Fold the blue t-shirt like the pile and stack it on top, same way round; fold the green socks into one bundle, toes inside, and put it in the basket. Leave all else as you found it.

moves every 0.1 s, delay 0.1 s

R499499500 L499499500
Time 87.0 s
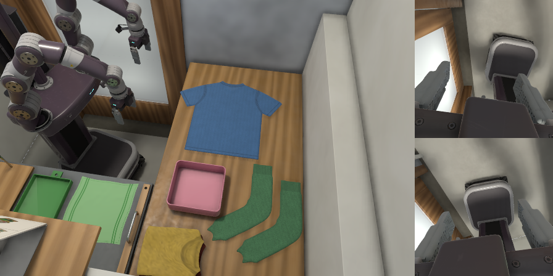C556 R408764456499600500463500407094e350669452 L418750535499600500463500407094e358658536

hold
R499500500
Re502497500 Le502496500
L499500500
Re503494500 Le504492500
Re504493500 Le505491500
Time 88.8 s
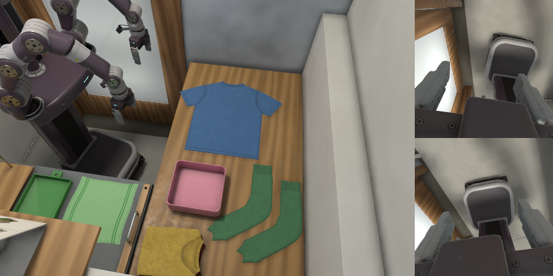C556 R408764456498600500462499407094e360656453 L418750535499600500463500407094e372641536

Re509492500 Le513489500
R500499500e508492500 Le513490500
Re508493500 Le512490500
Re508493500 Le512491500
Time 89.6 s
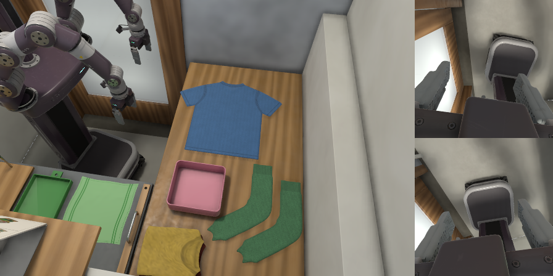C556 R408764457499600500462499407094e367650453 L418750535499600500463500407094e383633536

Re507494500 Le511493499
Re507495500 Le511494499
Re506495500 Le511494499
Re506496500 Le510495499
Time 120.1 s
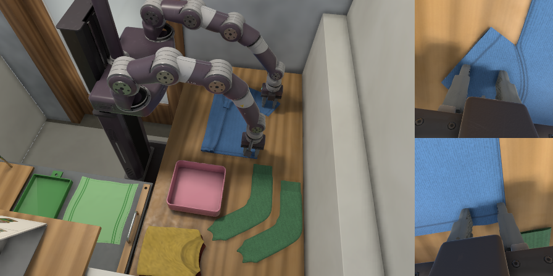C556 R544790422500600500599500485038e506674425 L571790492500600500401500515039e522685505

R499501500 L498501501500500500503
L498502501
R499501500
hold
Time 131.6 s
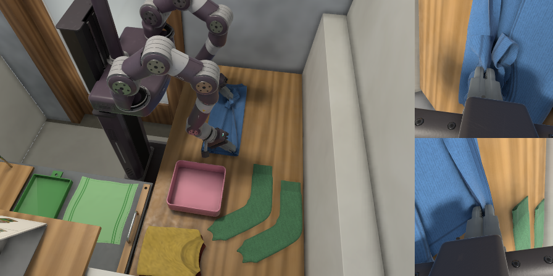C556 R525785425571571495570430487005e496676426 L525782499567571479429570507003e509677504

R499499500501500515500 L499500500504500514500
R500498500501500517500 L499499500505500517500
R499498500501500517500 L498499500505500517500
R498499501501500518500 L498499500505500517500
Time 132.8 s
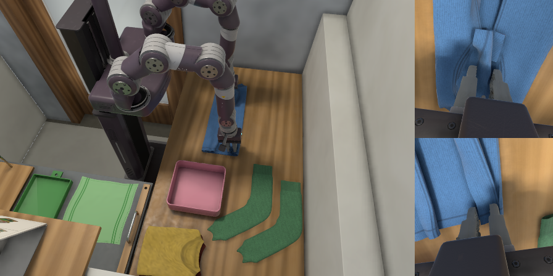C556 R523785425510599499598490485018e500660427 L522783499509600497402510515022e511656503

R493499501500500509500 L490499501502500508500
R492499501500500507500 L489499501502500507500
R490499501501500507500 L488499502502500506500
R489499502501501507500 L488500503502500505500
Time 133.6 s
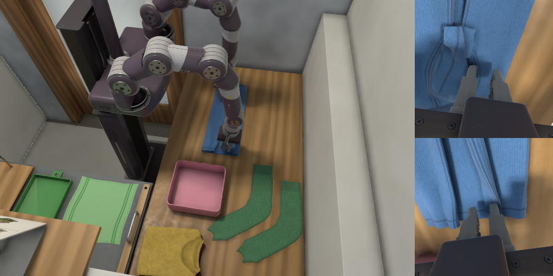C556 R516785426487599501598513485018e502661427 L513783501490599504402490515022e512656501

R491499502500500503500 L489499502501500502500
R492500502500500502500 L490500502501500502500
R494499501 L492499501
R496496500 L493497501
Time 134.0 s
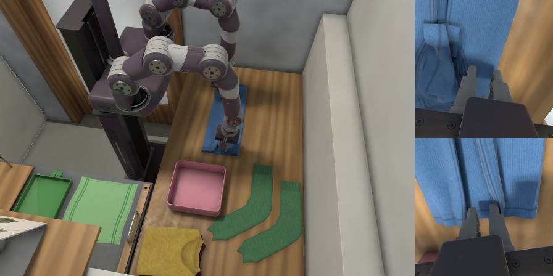C556 R513785427483599500597517485018e502662428 L509783501487599505402487515022e511656500

R496493500500500499504 L494493501499500499503
R496488501500500497500 L494488501499500497500
R497483501500500496504 L495484501499500496500
R497479501500500494500 L495480501499500496500e487481504
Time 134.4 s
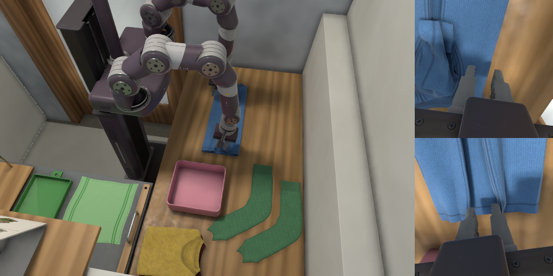C556 R511782427486599501598514485026e501658428 L507780501490599504402489515025e510653500

R497477500500500493504e494488500 L496477501498500495505e479478508
R497474500500500492500e497487499 L497474501498500494500e472476511
R498474501499500492500e497484499 L497475501498500494500e472478511
R499483501499500495500 L498485501499500496500e482487507
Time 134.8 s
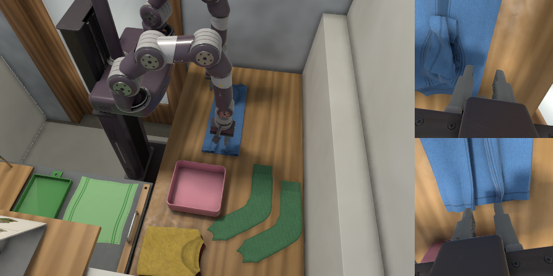C556 R511772427497600500599503485030e497648428 L506770502498600501401498515030e501644503

R499494500500500498500e488497501 Le495497502
hold
hold
hold
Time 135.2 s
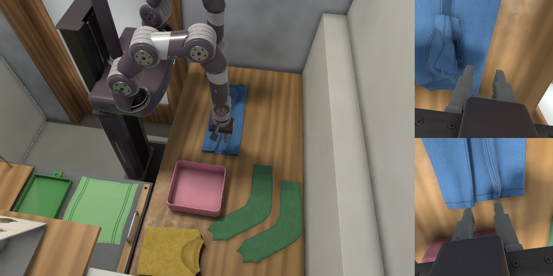C556 R511769427500600500599500485030e493644428 L505768502500600500401500515030e496641505

R499499501
L499499501 B500500499
R501499502500499500500 L499499502500499500500 B500500498
R502499502 L499499502 B499500496
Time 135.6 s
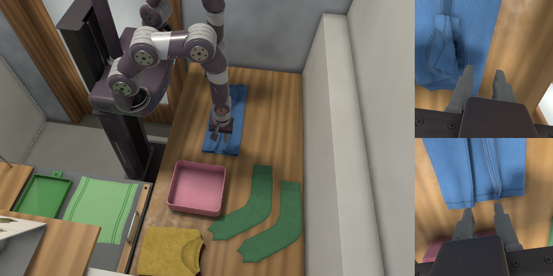C556 R511769427500600500599500485030e493644428 L505768502500600500401500516030e496641505

R503499503500499500500 L499499503500499500500 B499500495
R503499504500499500500 L499499504500498500500 B499500493
R503499505500498500500 L499500505 B498500492
R504500506500498500500 L500500505500498500500 B498501490
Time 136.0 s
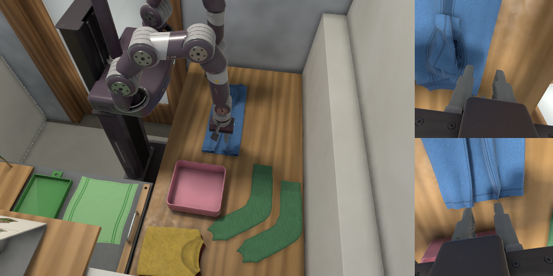C556 R511769427500600500599500485030e492644428 L505767502500600500401500515030e496641505

R505500507500498500500 L499499506500498500500 B498501489
R506499508500497500500 L500499507500497500500 B498501488
R507499508500497500500 L500499507500497500500 B497500486
R508499508500497499500 L500499508500497500500 B497500485
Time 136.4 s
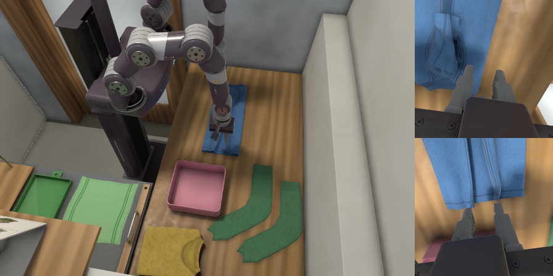C556 R511769427500600500599500485030e491645428 L505768502500600500401500515030e497641505

R508499509500497499500 L500499508500497499500 B497501484
R509499510500496500500 L500499509500497500500 B496501482
R510499511500496500500 L500499511500496500500 B496501481
R510499512500496500500 L500499511500496500500 B496501481
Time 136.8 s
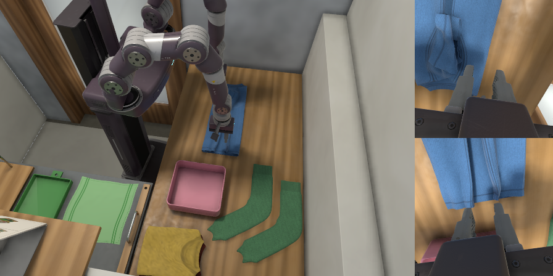C556 R511769427500600500599500485030e488646429 L505767502500600500401500515030e497640505

R510499512500496500500 L500499510500496500500 B496501480
R511499512500496500500 L500499511500496500500 B496500478
R511499512500496499500 L500499511501495500500 B496500478
R512499513501496499500 L500499511501495500500 B495501477
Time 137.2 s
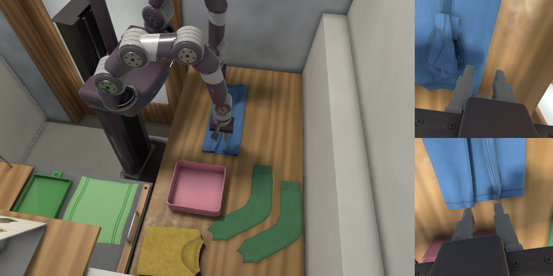C556 R511769427500600499599500485030e484647429 L505768502500600500401500515030e498640505

R512499514501495500500 L500499512500495499500 B495501477
R513499514500495500500 L500499513500495499500 B495501476
R512499514500495500500 L500499513500496500500 B495501476
R513499514500495499500 L501499513501496500500 B495501475
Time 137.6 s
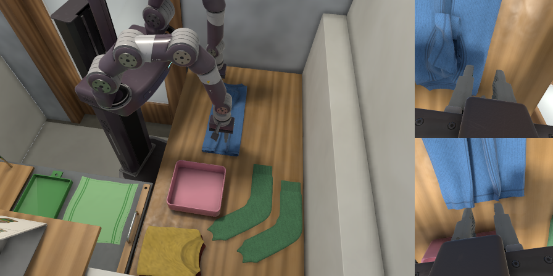C556 R511769427499600500599501485030e481649429 L505768502500600500401500514030e496641505

R513499514500495499500 L501499513501495500500 B496501475
R512499514500495500500 L500498513500495500500 B495501475
R513499514500495500500 L500498513500495500500 B495501475
R513499514500495500500 L500499513500495500500 B495501475
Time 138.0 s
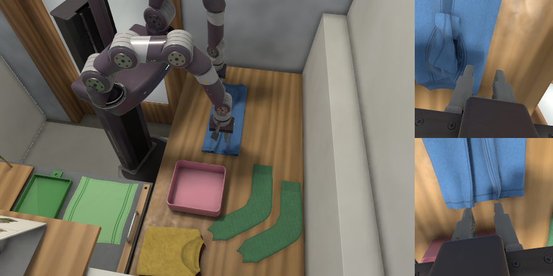C556 R511769427500600500599500485030e477651430 L505767502500600500401500515030e496641505

R513499514501495499500 L500499512500495500500 B495501475
R512499514501495499500 L500499512500495500500 B495501476
R512499513500495499500 L500499512501495500500 B495501476
R512499513500495500500 L500499512501495500500 B496501476
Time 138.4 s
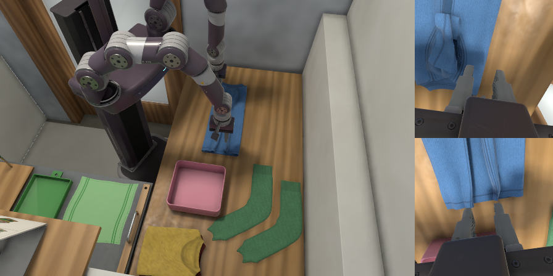C556 R511769427500600500599500486030e473653431 L505768502500600500401500515030e498640505

R512499513500496500500 L500498512500495500500 B496501477
R512499513500496500500 L500499511500496500500 B495501478
R511500512500496499500 L500500511500496500500 B495501479
R509499512500496499500 L500498511500496500500 B496501479
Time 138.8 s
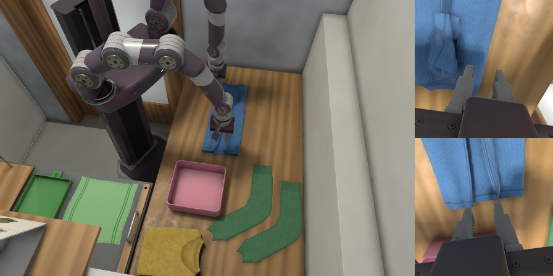C556 R512769427499600500599501485030e469656432 L505768502500600500401500515030e497641505

R510498511500496499500 L500498510500496500500 B496501480
R509499510500496500500 L500499509501496500500 B496501481
R509500510500496500500 L500499509501496499500 B497501482
R508499509501496500500 L499498509500497499500 B497500483
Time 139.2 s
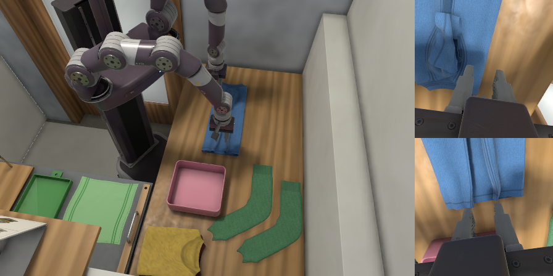C556 R511769427500600499599500485030e466658433 L506768502500600500401500515030e497641505

R507499508501497499500 L499499508500497500500 B497500485
R507499508500498499500 L500499507500497500500 B497501486
R506499508500498500500 L500499507500497500500 B497501487
R505499507500497500500 L499499506500498500500 B498500488
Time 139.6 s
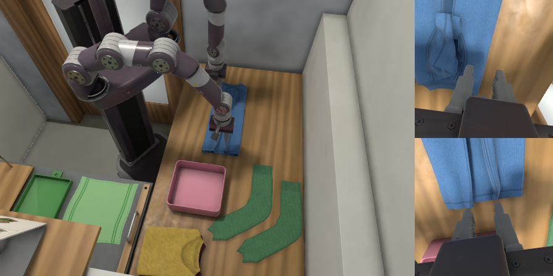C556 R511769427500600500599500485030e464660434 L506767502500600500401500515030e497641505

R504499505 L499499505501498500500 B498500490
R503499504500498500500 L499499504501498500500 B498500491
R502499504 L499499503 B498500493
R502499503500499499500 L499499503500499500500 B499500494
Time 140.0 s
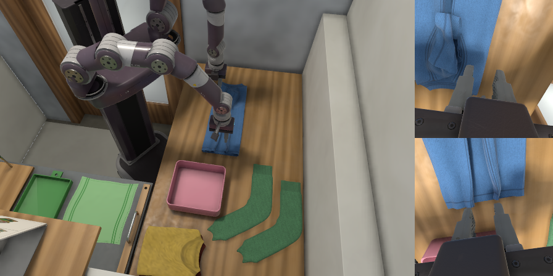C556 R511769427500600500599500485030e463662435 L505768502500600500401500515030e496641504

R502499502 L500499502 B499501496
R501499501 L499499501 B500501497
L499499501
hold
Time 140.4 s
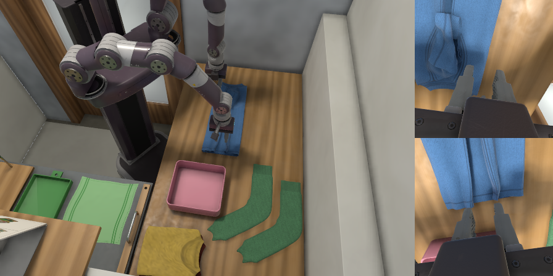C556 R511769427500600500599500485030e462663435 L505768502500600500401500515030e496641504

hold
hold
hold
R498499500500501500500 L501499498500501500500
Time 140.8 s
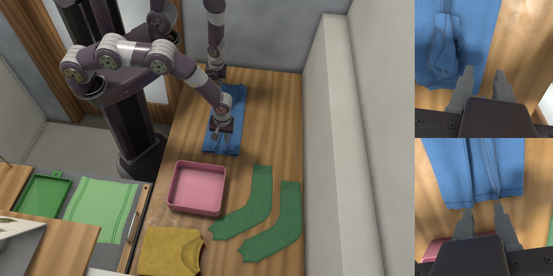C556 R511769427500600500599500485030e462663435 L506768502500600500401500515030e496641504

R498500500500503500500 L503499496500503500500
R497501500500504500500 L506500493500504500500
R496501501500506500500 L508500491500506499500
R496501501500508500500 L510500489500508499500
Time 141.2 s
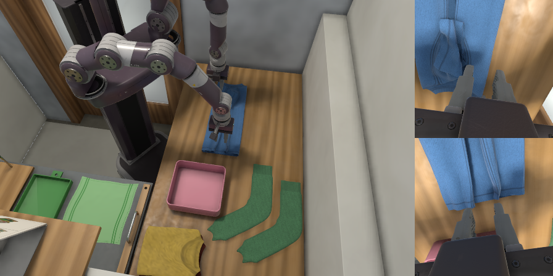C556 R511770427500600500598500480030e462663435 L508768500500600500402500520030e498641503

R495501501500509500503 L512500487500509500503
R495502501500510500500 L514501484500511500500
R495503501500512500500 L515501482499512500500
R494503501501513500500 L516501480499512500500
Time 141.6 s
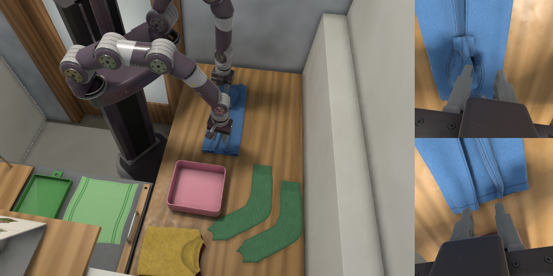C556 R509771428500600500594500466033e462662435 L514768494500600501406500534033e503641498

R494502501501513500500 L516502479500513500500e522502480
R493503501500515500500 L516502477500515499500
R493504502500515500503 L515502477499516499503
R492504502500514500500 L512502479499514499500
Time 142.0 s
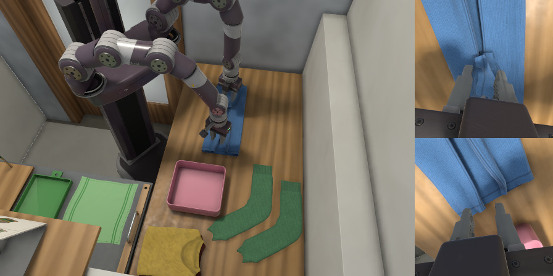C556 R507773428500600500585500447036e462662435 L522769485500600501415499553035e511642490

R494501501500512499500 L509502481500512500500
R495502501500512499500 L507502481500512500500
R494503501500514500500 L506502477499514500500
R492503502500516500503 L506502473499516500503
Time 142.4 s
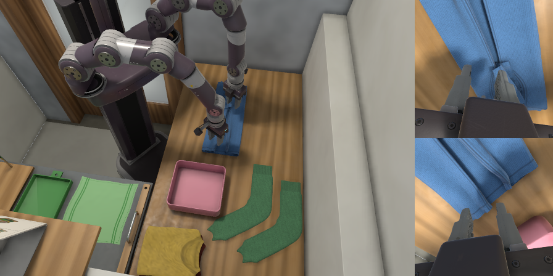C556 R505774429500600500573499432036e462661435 L526771476500600501427499568036e513644484

R492504502501517500500 L504503472499517499500
R493504501501517500500 L501504472499517499500
R492504501500518500500 L500504470500518500500
R492503502500517500500 L500504470500518500500
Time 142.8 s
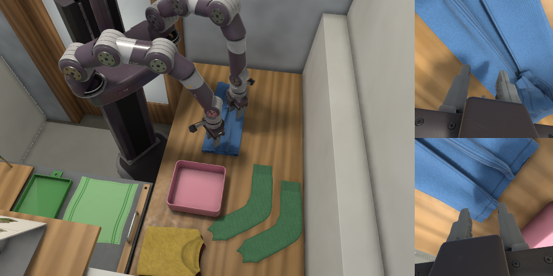C556 R502776429500600500553500415039e461662435 L528773464500600500447500585039e511648476

R492503502500517500500 L499505471499517500500
R493504502500517500503 L498505471499517500503
R493504502500516500500 L498505470499516499500
R493504501501516500500 L498505471500516499500
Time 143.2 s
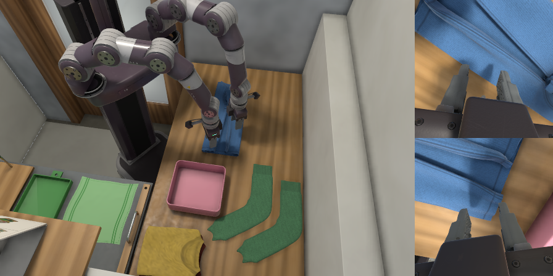C556 R500778430500600500530500405042e461662436 L528775451500600500470500596042e509652469

R493503501501515500500 L497505472500515500500
R493503501500514500500 L497505473499514500500
R494502502500513499500 L497505475499513500500
R495502502500512499503 L497505477499512500503
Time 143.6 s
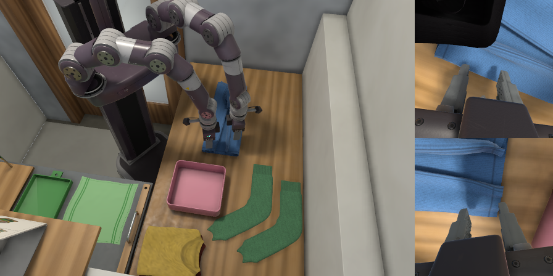C556 R497780430500600500508500400042e461662436 L528778439500600500492500600042e506657462

R495502501500511500500 L496505479499511500500
R495502501500510500500 L497504481500510499500
R496501501500508500500 L497503483500508499500
R496501501500506500500 L497502487499506500500
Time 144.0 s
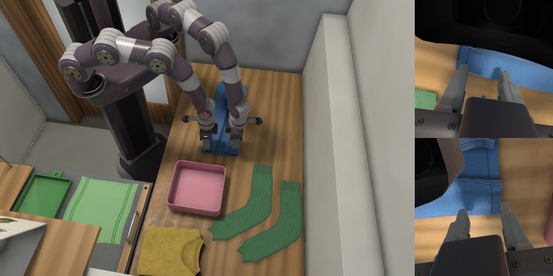C556 R496781431500600500492500400045e461662436 L527781431500600501508499600045e503662458

R497500501500505500500 L497502490499505500500
R498500500500504500500 L498501493500504500500
L498500497500502500500
L499499499
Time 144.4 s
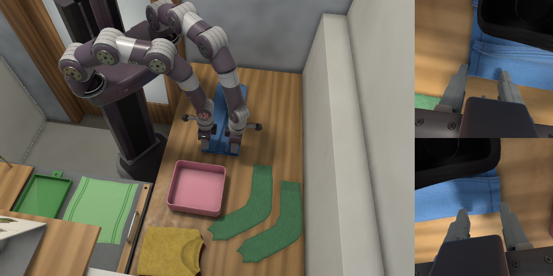C556 R495781431500600500485500401045e461663436 L526782427500600501515500599045e502665455

hold
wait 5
R499501501 L499500500
R499502501 L500501501
R499505501 L502504503
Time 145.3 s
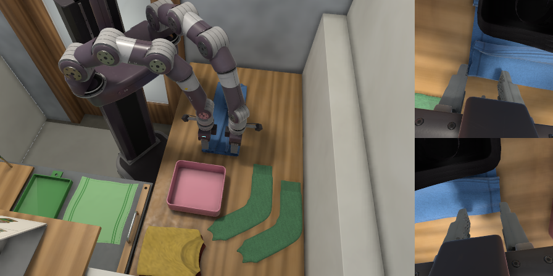C556 R495782431500600500485500401045e461663436 L526782426500600500515500599045e502665455

R498507501 L503506504
R498509502 L503508503
R499509502 L502509502
R499509501 L500509501
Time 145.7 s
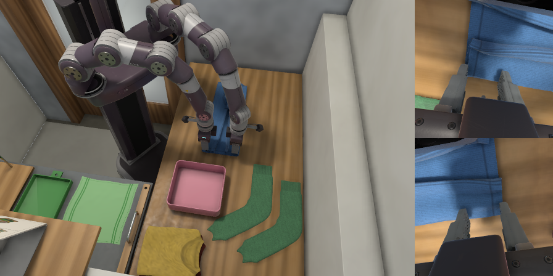C556 R495785432500600500485500401045e461666436 L528785428500600500515500599045e503668456

R499508501 L499508501
R499506501 L499507501
R499504501 L500504500
hold
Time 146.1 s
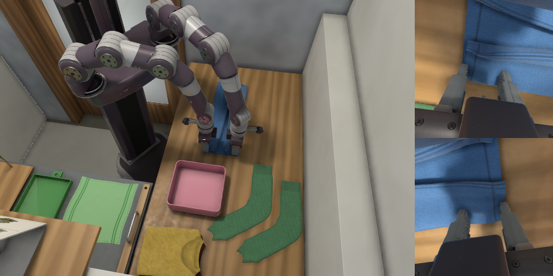C556 R495788432500600500485500401045e462669437 L528788428500600500515500599045e504672456

hold
hold
R498501500 L499501500
R498502500 L499502500
hold
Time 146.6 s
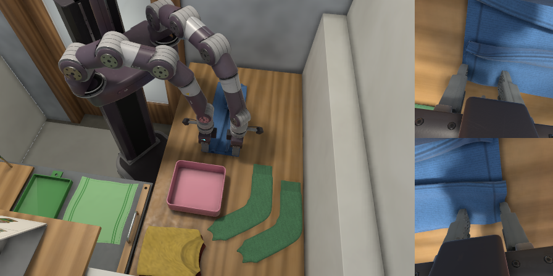C556 R495789432500600500485500401045e462670437 L528789428500600500515500599045e504673456

hold
R499501500 L499500501
L499501501
hold
hold
R499502500
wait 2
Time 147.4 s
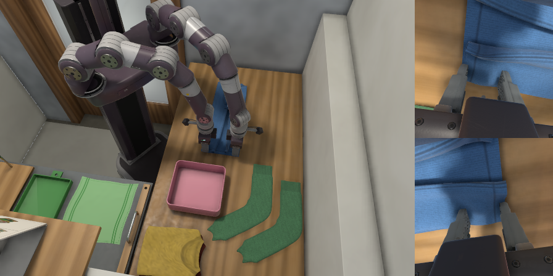C556 R495790432500600500485500401045e462670437 L528790428500600500515500599045e504673456

R499502501 L499501501
R499502502500500500495 L499501502500500500495
R499502503 L499501503
R499502503500500500490 L500501504500500500494
R499502503 L500501504
